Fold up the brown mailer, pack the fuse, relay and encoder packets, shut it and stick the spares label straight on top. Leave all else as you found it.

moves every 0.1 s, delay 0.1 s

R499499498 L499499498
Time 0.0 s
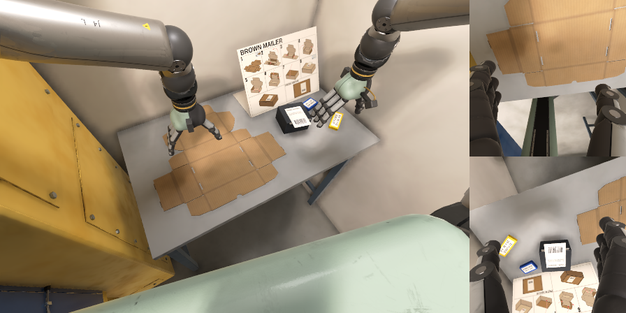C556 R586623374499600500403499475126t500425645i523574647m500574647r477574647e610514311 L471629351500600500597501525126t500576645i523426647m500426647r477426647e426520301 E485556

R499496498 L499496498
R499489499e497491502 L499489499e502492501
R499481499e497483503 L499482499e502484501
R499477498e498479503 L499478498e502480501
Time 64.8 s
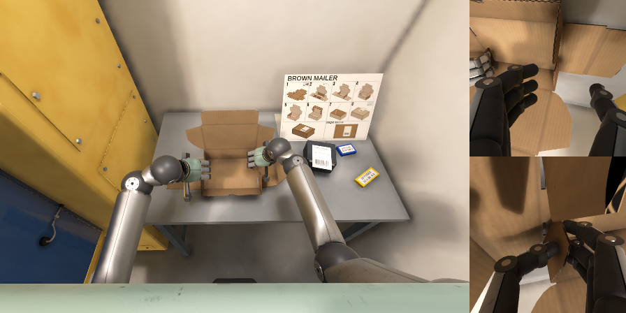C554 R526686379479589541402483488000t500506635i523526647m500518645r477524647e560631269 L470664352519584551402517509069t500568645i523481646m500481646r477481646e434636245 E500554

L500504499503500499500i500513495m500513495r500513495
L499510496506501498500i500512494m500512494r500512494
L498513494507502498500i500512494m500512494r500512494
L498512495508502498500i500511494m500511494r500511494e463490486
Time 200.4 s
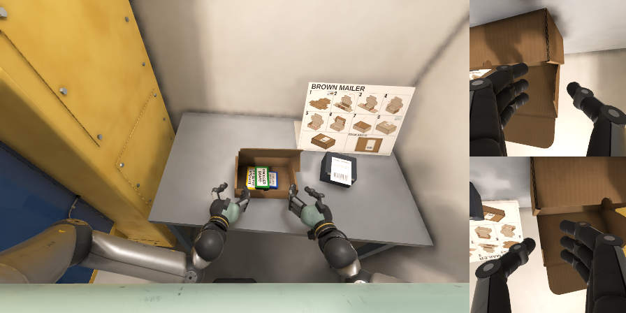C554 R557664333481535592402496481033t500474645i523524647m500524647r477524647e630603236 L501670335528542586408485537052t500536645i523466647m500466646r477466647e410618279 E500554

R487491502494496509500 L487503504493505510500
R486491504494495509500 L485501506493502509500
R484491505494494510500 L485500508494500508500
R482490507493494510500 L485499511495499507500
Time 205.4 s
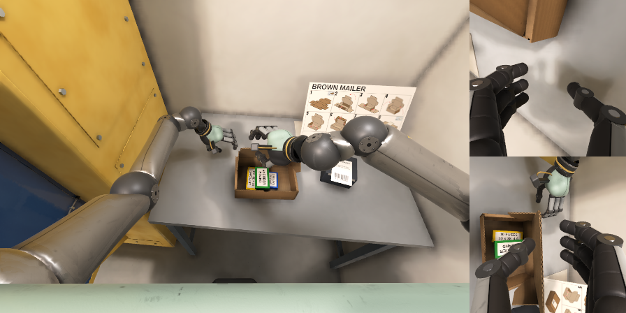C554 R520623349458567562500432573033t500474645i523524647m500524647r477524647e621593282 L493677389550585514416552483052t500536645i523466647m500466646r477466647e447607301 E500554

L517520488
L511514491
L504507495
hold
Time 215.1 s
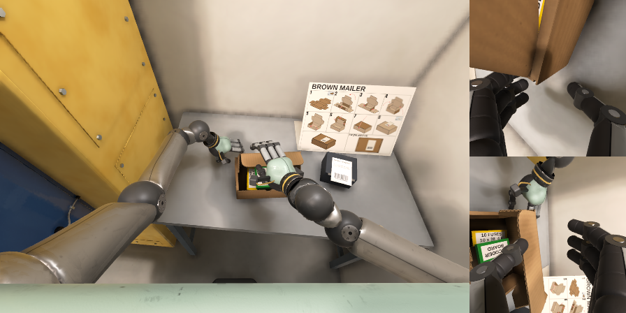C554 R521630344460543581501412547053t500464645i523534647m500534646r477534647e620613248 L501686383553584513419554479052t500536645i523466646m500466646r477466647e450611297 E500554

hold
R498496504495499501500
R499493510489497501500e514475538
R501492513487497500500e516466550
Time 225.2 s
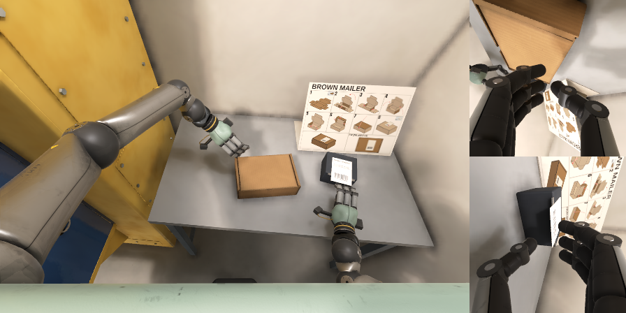C554 R598677337530525592508403523029t500476645i523522646m500522646r477522646e618615227 L508660374567574491484526595008t500513645i523488647m500488647r477488647e430583315 E500554

hold
R498498499 L498499498
L498499498
R499498499
hold
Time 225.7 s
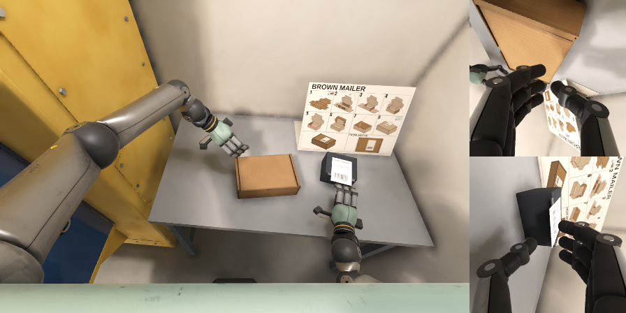C554 R598677337530525592508403523029t500476645i523522646m500522646r477522646e618615227 L508660374567574491484526595008t500513645i523488647m500488647r477488647e430583315 E500554

hold
hold
R503500508e501500509
R506501517
R506500520
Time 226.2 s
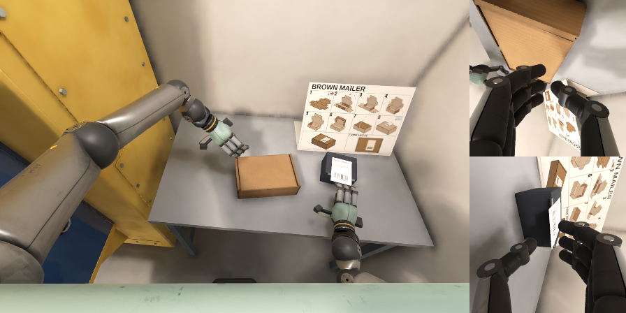C554 R599677340530525592508403523029t500476645i523522646m500522646r477522646e619615229 L508660374567574491484526595008t500513645i523488647m500488647r477488647e430583316 E500554

R505500517
R504499513
R503499509
hold
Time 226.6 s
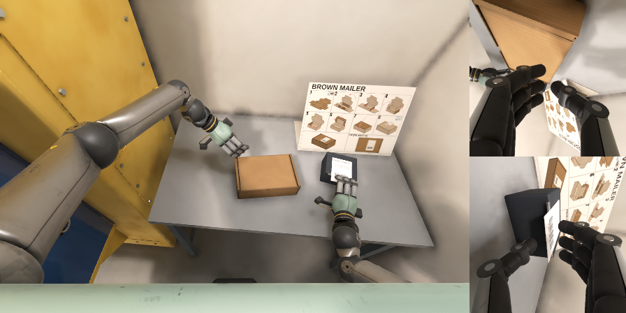C554 R602677347530525592508403523029t500476645i523522646m500522646r477522646e618616232 L508660373567574491484526595008t500513645i523488647m500488647r477488647e430583315 E500554

R499499500
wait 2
Rt500508500i500499500m500493501r500499500
Rt500514499m500491499
Rt500514499m500491499
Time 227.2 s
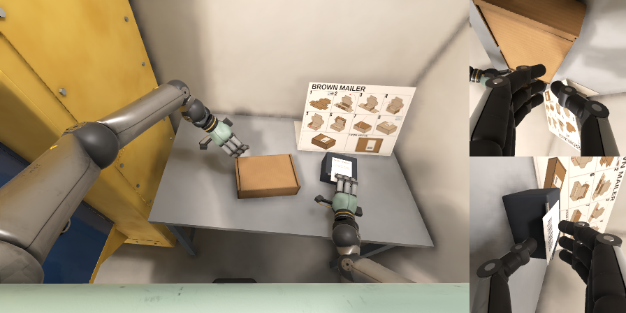C554 R602677348530525592508403523028t500477645i523522646m500522646r477522646e618616233 L508660374567574491484526595008t500513645i523488647m500488647r477488647e430583315 E500554

Rt500515497m500489497
Rt500510498m500490498
Rm500490498
Rm500492498
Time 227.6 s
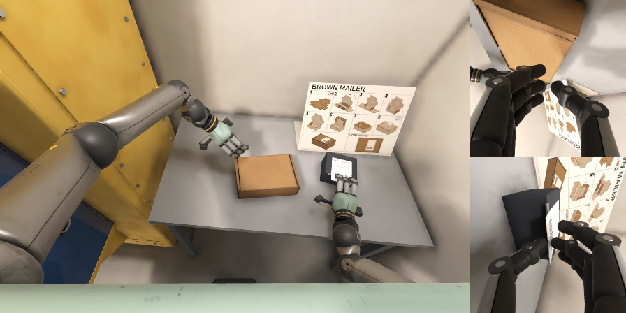C554 R602677348530525592508403523000t500492643i523522646m500510645r477521646e618616233 L508660374567574491484526595008t500513645i523488647m500488647r477488647e430583315 E500554

Rt500505498m500490496
Rt500508497m500489495
Rt500510496m500488494
Rt500511496m500487494
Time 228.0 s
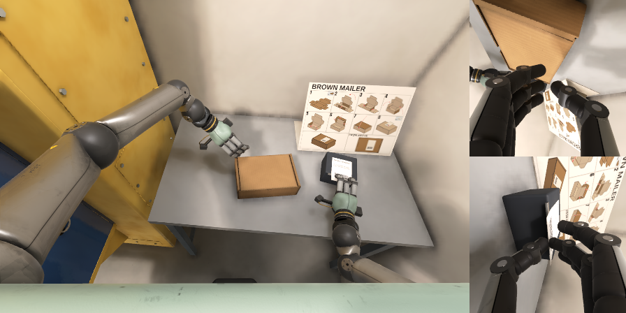C554 R602677348530525592508403523000t500493643i523522646m500508645r477521646e618616233 L508660374567574491484526595008t500513645i523488647m500488647r477488647e430583315 E500554

Rt500512496
R499498499
R499495499t500511495m500487494
R499492498
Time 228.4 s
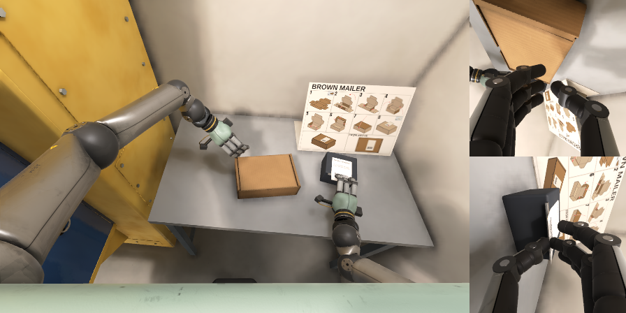C554 R602677348530525592508403523000t500495644i523522646m500509645r477521646e618616233 L508660374567574491484526595008t500513645i523488647m500488647r477488647e430583315 E500554

R498487496
R497482494t500500498m500491496
R497476492t500499497m500488494
R497472491t500498497m500487494
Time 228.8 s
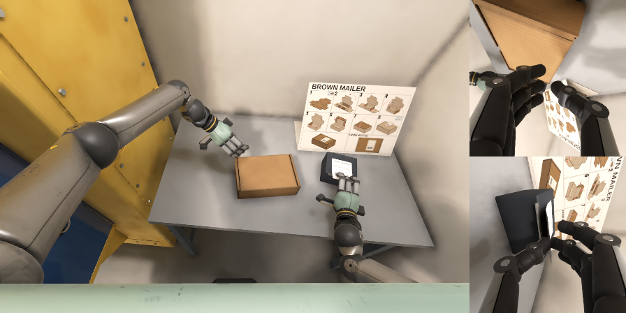C554 R601672346530525592508403523000t500496643i523522646m500509645r477521646e621613232 L508660373567574491484526595008t500513645i523488647m500488647r477488647e429583315 E500554

R496470491e513486499
R493470491t500502497m500488493
R480476488499499504500t500507498m500488493
R465483486497498508500
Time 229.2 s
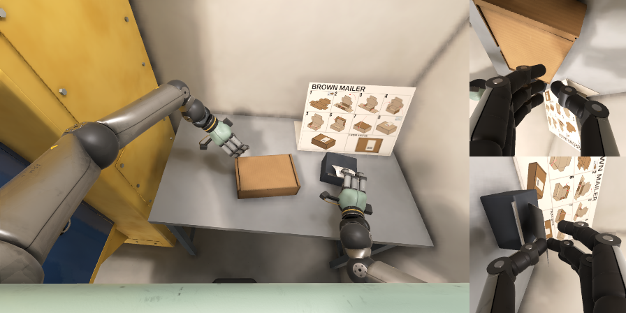C554 R600660343530525592508403524000t500491642i523522646m500505644r477521646e626608230 L508660374567574491484526595008t500513645i523488647m500488647r477488647e430583315 E500554

R454486492497496508500
R449488501499493506500m500497499
R447488509501491504500m500494499e484517510
R445489513502491503500m500491498e481520514
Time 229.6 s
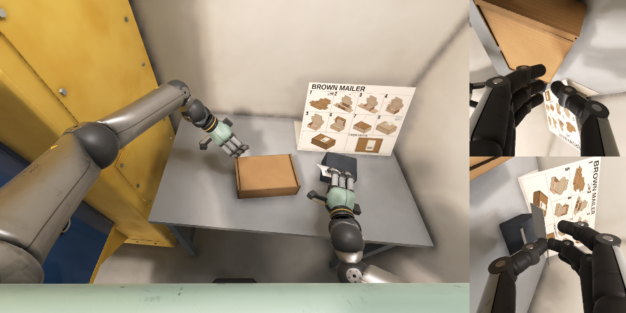C554 R582653340521531593517405528000t500492642i523522646m500506644r477521646e623610229 L508660374567574491484526595008t500513645i523488647m500488647r477488647e430583315 E500554

R444490517502490501500m500490497
R444492519503489499500m500488494
R448493519503489497500m500487493
R451496519503489495500
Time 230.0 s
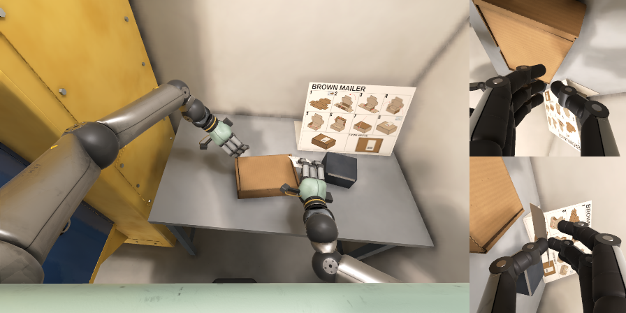C554 R557649347506528596514405527000t500492643i523522646m500506645r477521646e613619235 L508660374567574491484526595008t500513645i523488647m500488647r477488647e430583315 E500554

R457500517503489493500e482511522
R465504515502491492500e485508521
R480511509501495494500
R494516501500498498500
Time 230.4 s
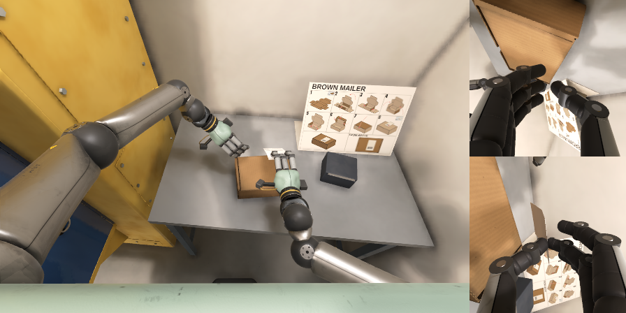C554 R538649356495524597501403524000t500492643i523522646m500505645r477521646e605625243 L508660374567574491484526595008t500513645i523488647m500488647r477488647e430583315 E500554

R500512498
hold
hold
hold
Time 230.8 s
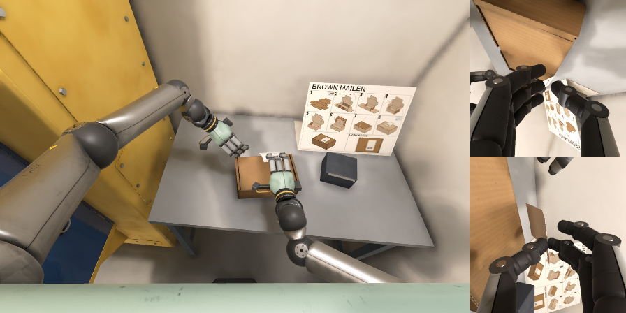C554 R536654356493524597498403524000t500492643i523522646m500505645r477521646e603626244 L508659373567574491484526595008t500513645i523488647m500488647r477488647e430583315 E500554

R499499499
hold
R500501498 L508500499
R500506497 L524502500
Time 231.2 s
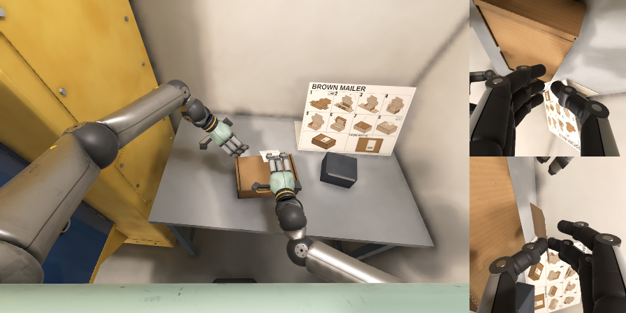C554 R536654356493525597498403525000t500492643i523522646m500505645r477521646e603626244 L508660373567574491484526595008t500513645i523488647m500488647r477488647e430583315 E500554

R500510497 L535503501500499500500
R501511498 L539504501
R500509497 L538505501500499500500
R499508494498500500500 L538506500500498500500
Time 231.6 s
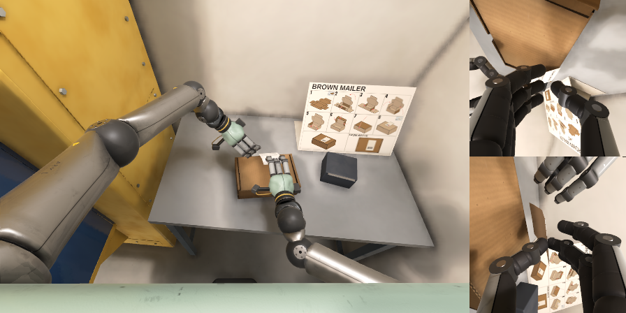C554 R537658356493525597498403524000t500492643i523522646m500505645r477521646e602626243 L521661375567574491483527595008t500513645i523488647m500488647r477488647e443582317 E500554

R499506493497500500500 L534508499
R500505493497500500500 L526510498
R500505494496500499500 L518511498e533500491
R499505495495500499500 L509512496e510506495
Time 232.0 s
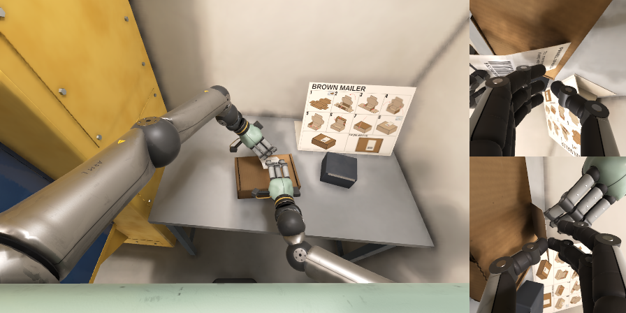C554 R537661353493528596499404528000t500492643i523522646m500505645r477521646e602626242 L536666375567574492482527594008t500513645i523488647m500488647r477488647e466580315 E500554

R498506495494500500500 L502512495
R498506495494500500500 L498510496
R500504496496500499500 L498508496e498505498
L499506496e497504499
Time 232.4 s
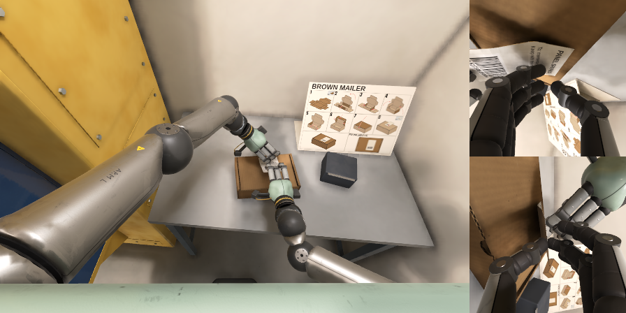C554 R536664352494536593498407536000t500492643i523522646m500505645r477521646e603626241 L539671375567574492481527594008t500513645i523488647m500488647r477488647e469582313 E500554

L499503497e500503499
Le501502499
L498501497
hold
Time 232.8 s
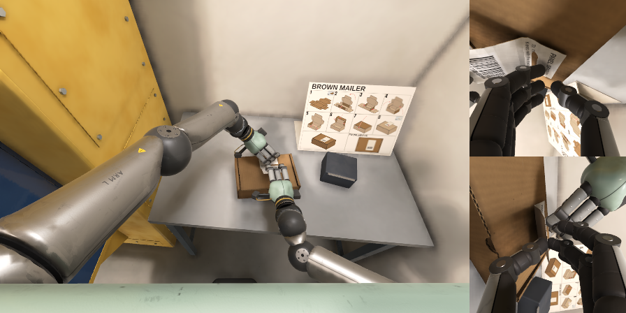C554 R537665351494537593497407537000t500492643i523522646m500505645r477521646e603626242 L539673374567574492481527594008t500513645i523488646m500488647r477488647e468583313 E500554

hold
Rt500503499m500498499 L498502498
Rt500499500m500501500 L498503498
R499499499i500501500m500501500r500501500 L498504497
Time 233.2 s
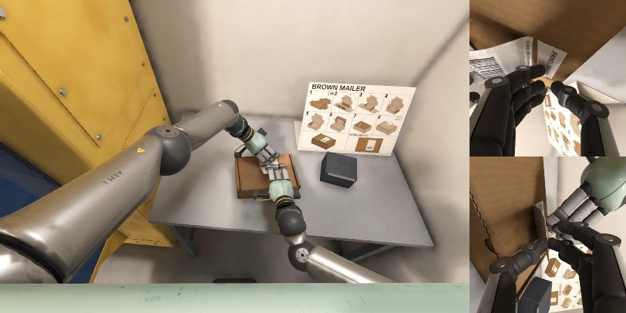C554 R537665352494537593497407537000t500492643i523522646m500506645r477521646e603626242 L539673374567574492481527594008t500513645i523488646m500488647r477488647e468583313 E500554

Rt500498500m500501500
Rt500498500i500502500m500501500r500502500
Ri500502500r500502500
Rt500494500i500505500m500505500r500505500 Li500500501
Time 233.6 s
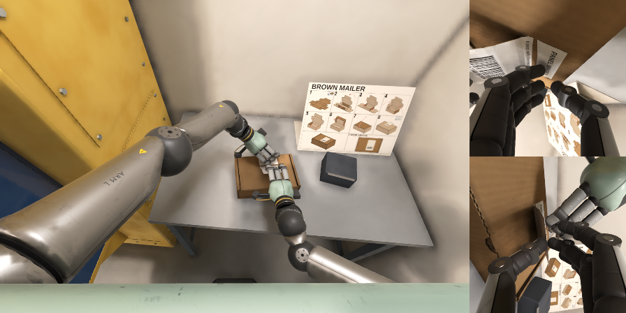C554 R537665352494537593497407537000t500491643i523522646m500507645r477522646e603626242 L539673375567574492481527594008t500513645i523488646m500488647r477488647e468583313 E500554

Rt500484501i500509500m500513501r500509500
Rt500477501i500512500m500517501r500511500 Li500500502
R499500500t500476501i500509500m500516501
Rt500480500i500504500r500504500
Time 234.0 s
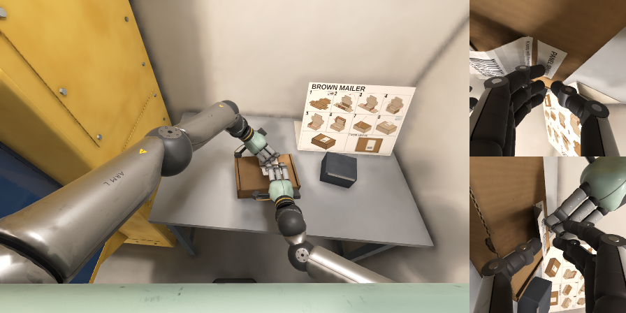C554 R537665352494537593497407537020t500480644i523530646m500517646r477530647e603626242 L539673375567574492481527594008t500513645i523488646m500488647r477488647e469583313 E500554

Rt500486499
R500499500i500498500r500498500
Rt500497500m500501500
Rt500501501i500497500r500497500
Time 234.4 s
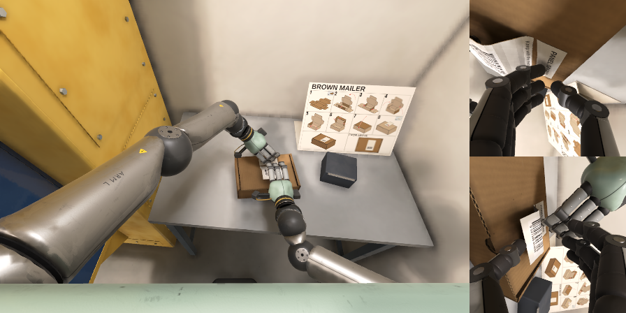C554 R537665352494537593497407537049t500461644i523534646m500527646r477534646e603626242 L539673375567574492481527594008t500513645i523488647m500488647r477488647e469583313 E500554

Rt500504501i500497500r500497500
Rt500506501i500496500r500497500
Rt500508501r500496500
Rt500508500i500497500r500497500
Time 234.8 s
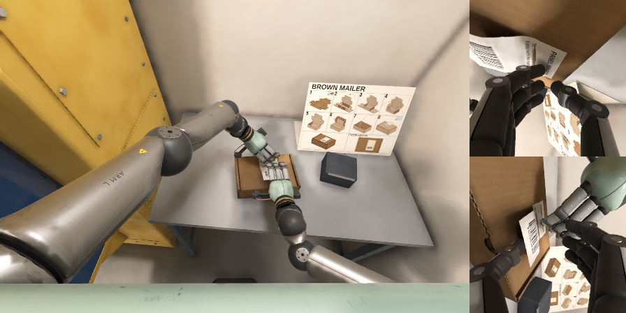C554 R537665352494537593497407537048t500462644i523531646m500527647r477531647e603626242 L539673375567574492481527594008t500513645i523488647m500488647r477488647e469583313 E500554

R499499499t500501500i500499500m500499500r500499500
R499499492t500502500i500496500m500495500r500497500
R500498484t500504500i500493500m500492500r500494500
R501497475t500508500i500490500m500489500r500490500e507496489 Li500501501
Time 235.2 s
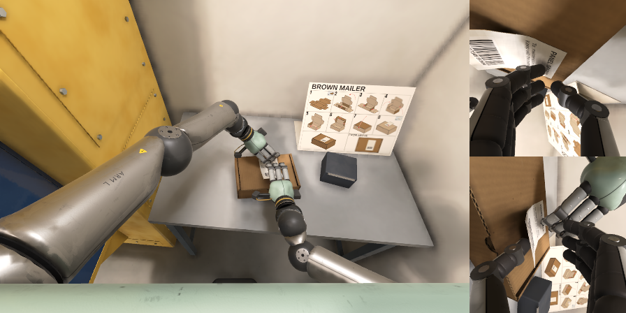C554 R537665351494537593497407537042t500467645i523528646m500526646r477528647e603626241 L539673375567574492481527594008t500513645i523488647m500488647r477488647e469583313 E500554

R501497469t500511500i500489500m500495500r500488500
R503504469499500500500t500512500i500495500m500495500r500495500 Li500501500
R507513473497500500500t500511500i500495500m500496500r500495500
R509522484496500500500t500502500i500498500m500497500
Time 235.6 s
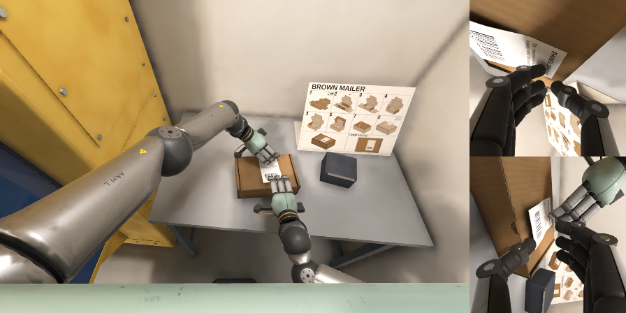C554 R538665339494538592497408538024t500477645i523518646m500518647r477517647e607624235 L539673375567574492481527594008t500513645i523488647m500488647r477488647e469583313 E500554

R510530493495500500500t500508497i500493498m500493498r500493498 L498504498
R510533499495500499500t500502500i500498500m500499500r500498500 Li500499501
R509531502495500499500t500505498i500498499m500498499r500498499 L498504497
R505523507t500510497i500497499m500496499r500496499 L498505491e481503505
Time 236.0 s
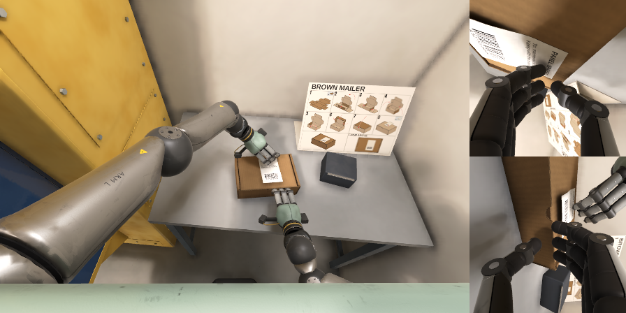C554 R542678335494544589497410544012t500484644i523513646m500513646r477513646e609623232 L539673375567574492481527594008t500513645i523488646m500488647r477488647e469583313 E500554

R502515510t500500501i500501501m500502501r500501501 L499505484e467505507
R500507507t500501500i500499500m500499500r500499500 L498505479e462508505
R499502502t500495502i500502501m500503501r500503501 L498505474i500493504e464511501
L499505472i500491505
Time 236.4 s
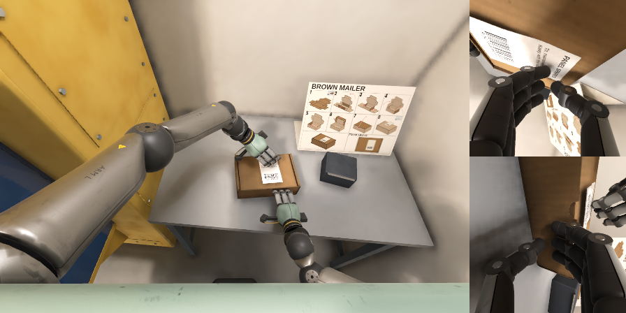C554 R544685338494547588497412547008t500487643i523513646m500513646r477512646e607624234 L539673370567574493481527595008t500513645i523495644m500488647r477488647e456584315 E500554

L500505472i500489505
Ri500503502m500503501 L500505471i500482508
Rr500502501 L500506474i500480508
Rm500503501 L500506478i500480508
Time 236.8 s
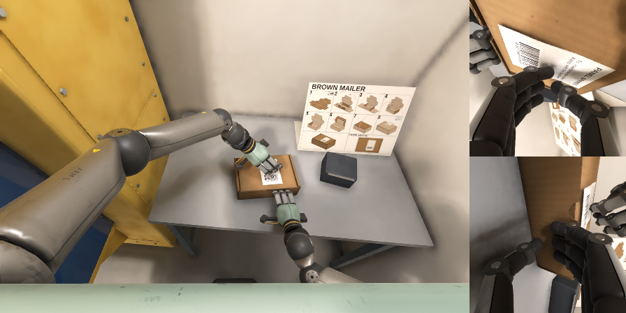C554 R544685337494547588497412547011t500484644i523513646m500513646r477513646e608624234 L540673360567574493481526595008t500513645i523497643m500488647r477488647e444588315 E500554

Ri500504501m500503501 L500505482i500483505
Ri500504501m500503501 L499504488i500487504
Rm500503501
Ri500505501 L499503497i500494502
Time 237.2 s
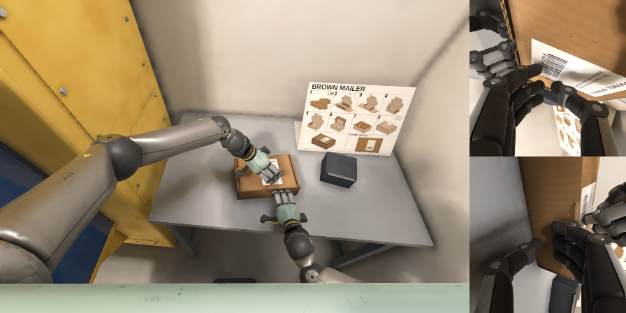C554 R544685337494547588497412547012t500484644i523513646m500514646r477514647e608624234 L540673354567574493481527595008t500513645i523482649m500488647r477488647e439590314 E500554

Rm500503501r500502500 Li500498501
Rt500498500i500507501m500505501r500504500 Lt500502500i500498500m500499500r500499500
R500499498t500494500i500511501m500510501r500508500 L499500498t500505500i500495499m500495500r500495500
R500498493t500491500i500516501m500515501r500513500 L499495498t500508500i500492499m500492500r500492500
R500493487t500491500i500517501m500516500r500510500e505496497 L499485499t500511500i500489498m500489500r500489500
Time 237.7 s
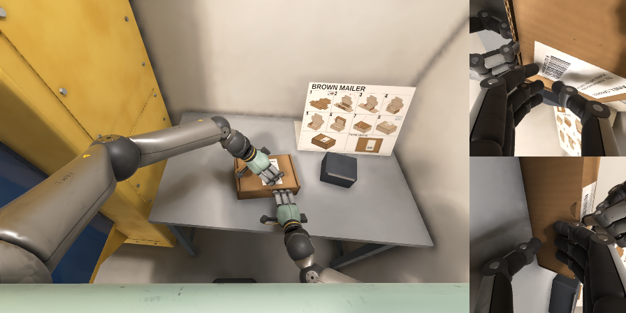C554 R544685337494547588497412547020t500481644i523518646m500519647r477518646e608624234 L540673353567574492481527594012t500516645i523478649m500486647r477486647e439590313 E500554

R501488482i500509500m500505499r500505500 L498477500i500496498m500491500r500491500
R506482481500499499500i500499499m500499499 L490475508t500507500i500501499
R513477483500498497500i500495500m500496500r500499500 L481475519501501501500m500497500r500497500
R520474486500497495500i500495500 L471476529t500502500i500503500
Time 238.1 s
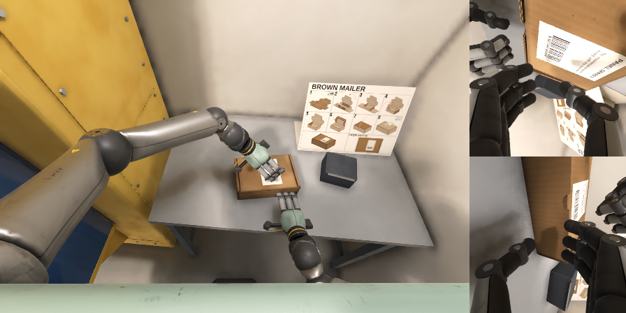C554 R546679330493547588495412547035t500474644i523529647m500527646r477526646e612621231 L537664356567574493481526595031t500525645i523473647m500477647r477477647e435587315 E500554

R524472488500496494500 L466478535
R525471490499495492500 L463480537
R526470490498494491500i500499500 L461480536500499500500
R524471489497493490500 L463481532
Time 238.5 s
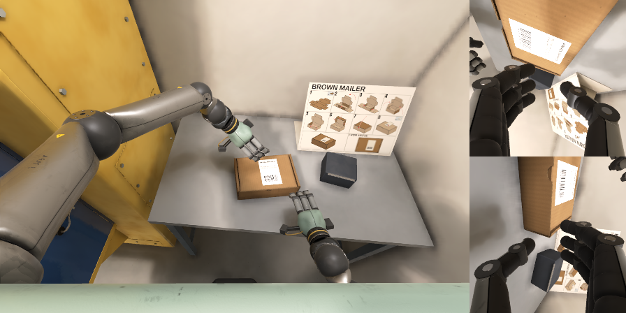C554 R557667325492549587483414547034t500474644i523525647m500525647r477525646e625609229 L523655371566574493482526595033t500526645i523475647m500476647r477476647e433578318 E500554

R520473489497493490500 L468484528500500499500
R512482493498496493500 L480490516500500499500
L493496505
R499499499
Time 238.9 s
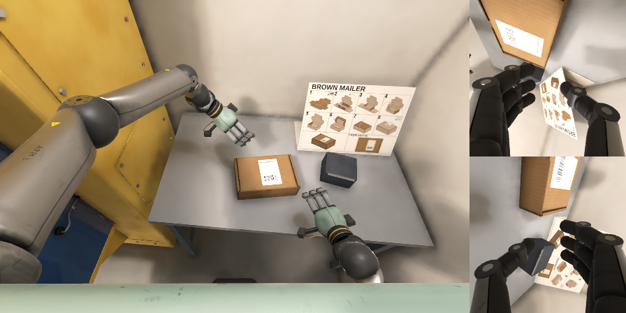C554 R565658321492553584469418549034t500474644i523525647m500525647r477525646e636594230 L512650381567574493481526595033t500526645i523475647m500476647r477476647e434571320 E500554

L499499498
hold
hold
hold
R500499498 L500500497
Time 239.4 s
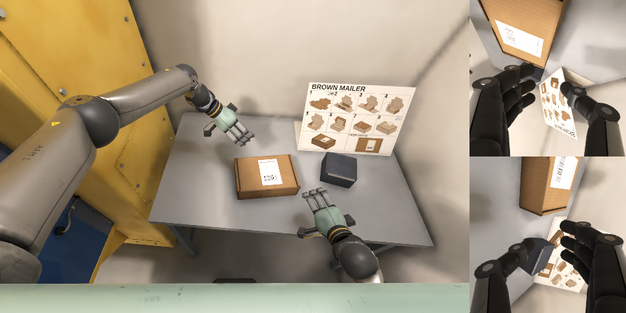C554 R565659321492553584469418548034t500474644i523525647m500525647r477525646e636594230 L512650382567574493481526595033t500526645i523475647m500476647r477476647e434571320 E500554

hold
hold
hold
hold
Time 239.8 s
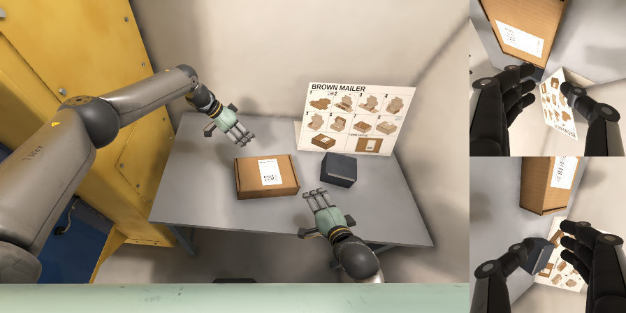C554 R565658321492553584469418548034t500474644i523525647m500525647r477525646e636594230 L512650381567574493481526595033t500526645i523475647m500476647r477476647e434571320 E500554

hold
hold
hold
hold
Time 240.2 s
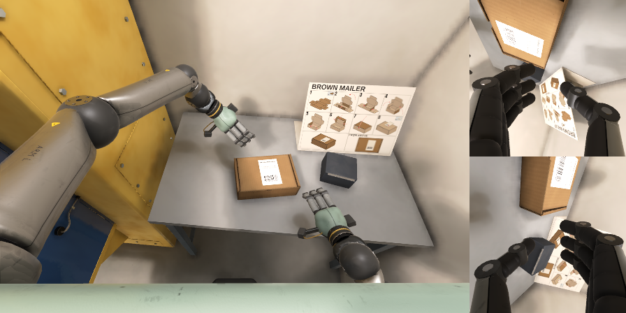C554 R565658321492553584469418548034t500474644i523525647m500525647r477525646e636594230 L512650381567574493481526595033t500526645i523475647m500476647r477476647e434571320 E500554

hold
hold
hold
hold
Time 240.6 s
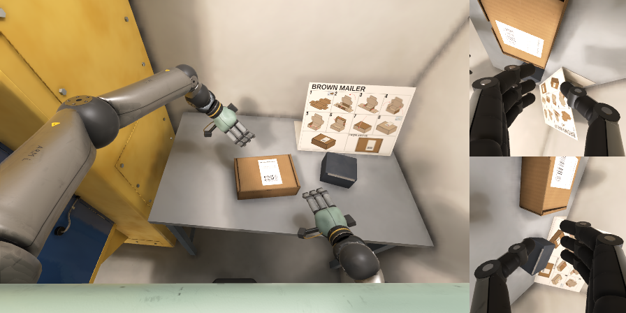C554 R565658321492553584469418548034t500474644i523525647m500525647r477525646e636594230 L512650381567574493481526595033t500526645i523475647m500476647r477476647e434571320 E500554

done
